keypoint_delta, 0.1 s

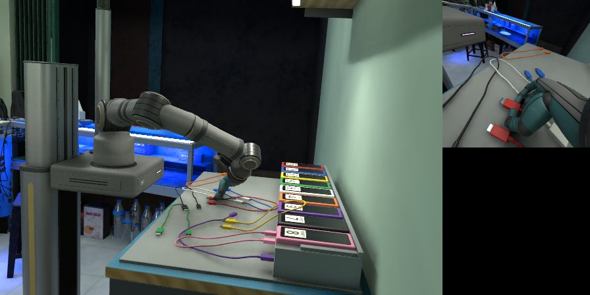R 2 391 1265, -50 86 -7, 8 13 99, 5, tips 15 27 90, 15 52 91, 6 37 57. Base. Camera 1250, 1 17 99, 100 -6 0

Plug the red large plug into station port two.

R505471510502499496498498487t500504498i501495498m500500498 B500500500
